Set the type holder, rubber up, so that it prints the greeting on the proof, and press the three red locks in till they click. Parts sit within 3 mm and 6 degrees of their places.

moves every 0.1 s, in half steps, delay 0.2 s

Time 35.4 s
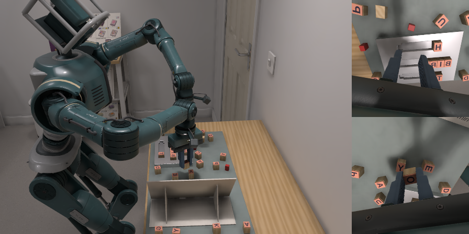C528 R503668476500600500425500434021e465600413 L507664523500600500489500401031e475576583

R469496548501396502500 L539508527500408500500
R469498548503394501500 L539514527499406498500e506510503
R469500548502394499500 L536520524499406498500e512528514
R467502549500394500500 L536522524500408500500e513536516
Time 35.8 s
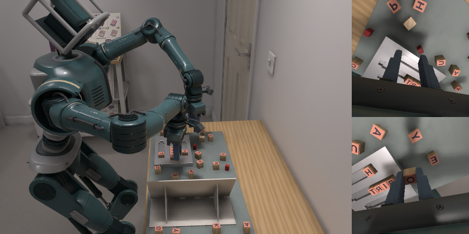C528 R496667487500600500497500400021e469600418 L515665529500600500558500418031e476577583

R467504549500394500500 L529524521498418501500e510530510
R468506547502394499500 L522522516500434500500e506520503
R468508547503394501500 L512516510500456500500e504514500
R468508547501396502500 L505510504500476500500e504512503
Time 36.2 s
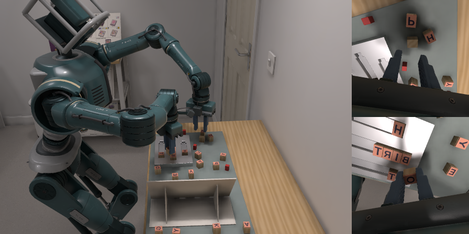C528 R489668497500600500570500429021e475600425 L522670534500600500594500466031e478583586

R473506542500408500500 L503504501500490500500
R478504535500424500500
R484504522500450500500
R492502511502474499500
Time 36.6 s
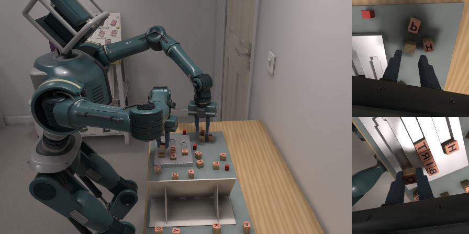C528 R483669506500600500600500491021e479601433 L523672534500600500597500477031e479585586

R497502504502488499500
hold
R500500500
hold
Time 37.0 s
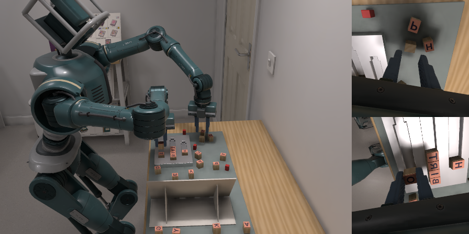C528 R482670508500600500600500503021e480601434 L523672534500600500597500477031e479585586

R500502500
R500514500 L499508503
R500526500 L499516503500498500500
R500530500 L499524503500496500500
R500528500 L499528503
R499522498 L499530503
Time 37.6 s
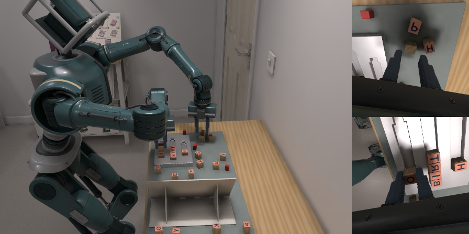C528 R482674508500600500600500503021e480604435 L522674534500600500598500478031e479586586

R500518496 L500528500e505524502
R500512496 L500520500e506524506
R501506497498500501510 L500514500500500500469e503516505
Le502510504
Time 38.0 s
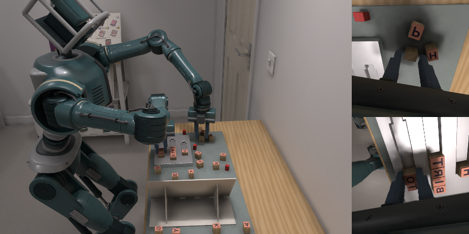C528 R481678507500600500600500503021e480606435 L522680534500600500598500479031e480591586

R500500500500500500500
R500500500 L500500500
R500496500
R500480500
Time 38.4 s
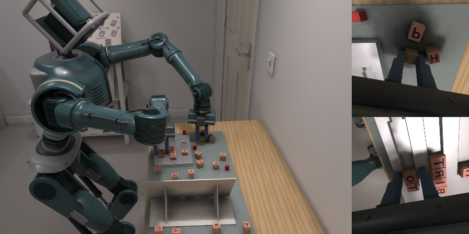C528 R482679507500600500600500503031e480606435 L522681535500600500598500479021e480592587

R500464500500502500500
R500456496500510500500e495470496
R502448492500522500504 L500498500
R503426485500544500500 L494482497500510500500
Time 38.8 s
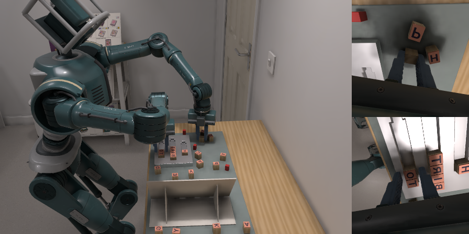C528 R482673507500600500600500501031e479602434 L522681535500600500598500479021e480592587

R505404475498566501500 L487464493500526500500
R505390463498578501500 L476454488502548499500
R507392449500582500500e457444453 L464456483500570500500
R511420419500586500500e441462432 L456468478500584500500
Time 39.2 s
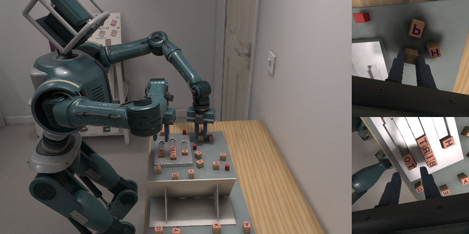C528 R482655503500600500593500463035e475592427 L520676534500600500594500465021e479588588

R515452392498588501500e427488414 L454480477500592500500
R519480374498588501500e416508411 L452488474503596501500
R519496370498588501500 L452492474503596501500
R519502370498586501500 L453494475500594500500
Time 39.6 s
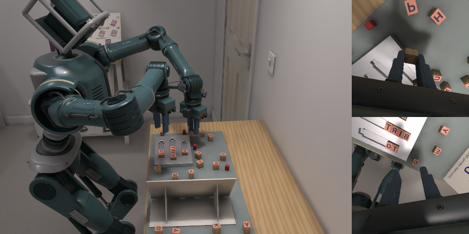C528 R485640484500600500551500414035e459588410 L511670529500600500553500415021e478585590

R519502370498586501500 L451496476498594501500
R520502367498588501500 L451500476501596502500
R520502367497588499500 L453502475501596502500
R520504367497588499500 L452504474500596500500e502502487
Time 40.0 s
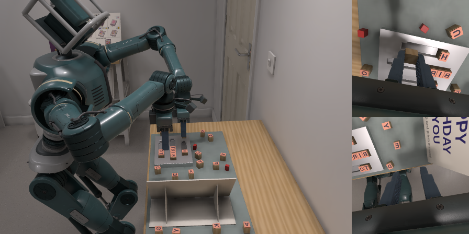C528 R489639456500600501488501401035e440595396 L500668523500600500483500401021e478586590

R518508372498586501500 L451506476500594500500
R516526378498588501500 L451506476500594500500
R515552388496586500500 L454508477500592500500
R513586414496588500500 L459506479500582500500
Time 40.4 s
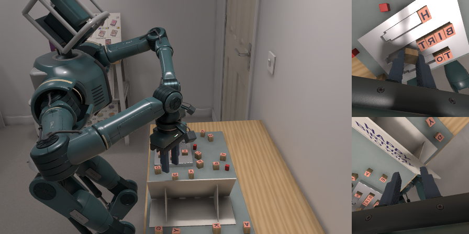C528 R493640428500600501429501430035e428601391 L489669518500600500422500438021e479588587

R508610443497586499500 L466506482501568502500
R503610464497576499500 L478504489501546502500
R503590476497560499500 L490502494500524500500
R503560485499540498500 L495500498
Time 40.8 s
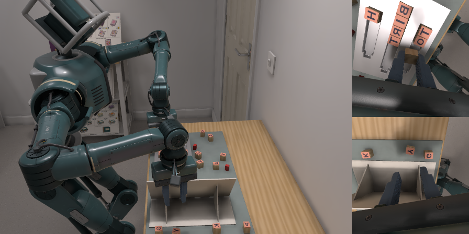C528 R495660411500600500401500488035e424605390 L481671514500600500400500490021e480590584

R501534493500522500500
R501514497500508500500 L500500500500500500500
hold
hold
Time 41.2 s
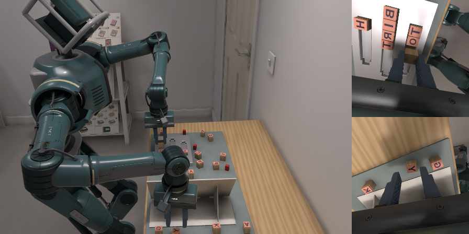C528 R496671408500600500401500515035e424606390 L480671513500600500400500497021e480590584

hold
R498506501 L500514500
R496514502500502500500 L500528500
R496524502 L500530500
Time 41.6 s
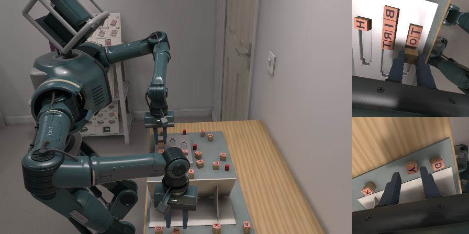C528 R496672409500600500401500514035e424606390 L480672513500600500400500497021e480590583

R496528502 L501526502
R498528501 L500522500
R501526502 L500518496
R500520500 L502512495
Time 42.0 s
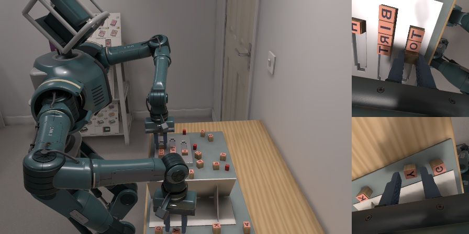C528 R495677409500600500401500516035e425607390 L480678513500600500400500497021e481594582

R500514500500500500465 L501506497500500500510
hold
hold
hold
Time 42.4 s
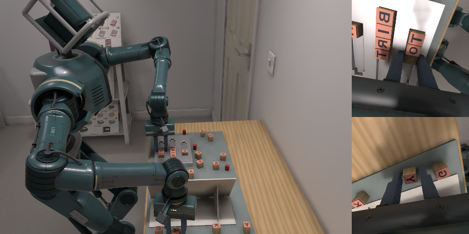C528 R495680409500600500401500515022e425607390 L480679512500600500400500497031e481595581

R500494500 L499496503500502500500
R500468500500492500500 L499474512500510500500
R500436500500480500500 L500450525500522500500
R500398500500460500500 L500440550500544500500e488460558
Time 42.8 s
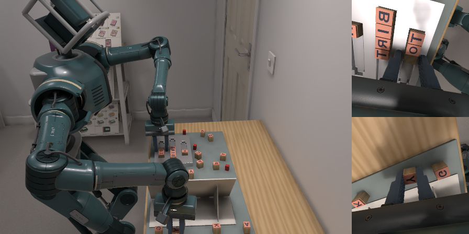C528 R495679409500600500401500515021e425607390 L480679513500600500400500499031e481595582

R499376503500442500500 L499442575500564500505e482464580
R500368509500428500500 L500444593500578500500e473472603
R497382524499424503500e515476503 L499450600501582502500e465480605
R494414560499420503500 L499456605503586501500
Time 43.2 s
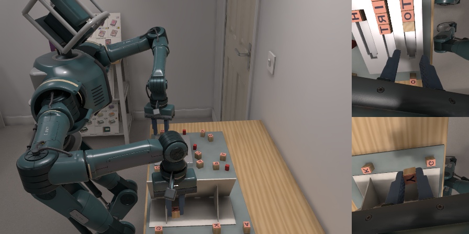C528 R495653410501600500404501473021e423605390 L480664529500600500410501544036e476586600

R489450594500420500500 L501460608502588499500
R486480614501420502500 L500464611500588500500
R487494620501420502500 L499470609503584501500
R485500621501422502500 L499478596503574501500
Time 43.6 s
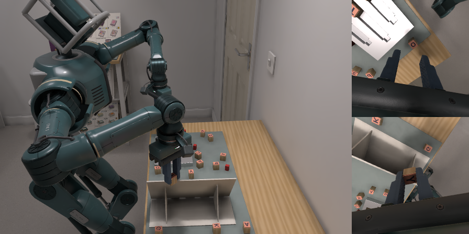C528 R493640428500600499437500422021e429600392 L480655552501600499456501590036e465585625

R485502621503422501500e556470524 L500484580503562501500e443508562
R485500621503420501500 L500490555503542501500
R485500621503420501500 L500494530503522501500
R484504619503422501500 L501498511501508502500
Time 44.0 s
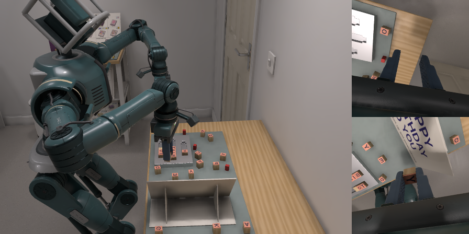C528 R489639454500600499493499400021e442594397 L479651569500600500500500600036e452587639

R484510619503420501500 L502500504500502500500
R485524617502422499500e579482567
R487542611502422499500e577494572
R488560604503420501500e575512576
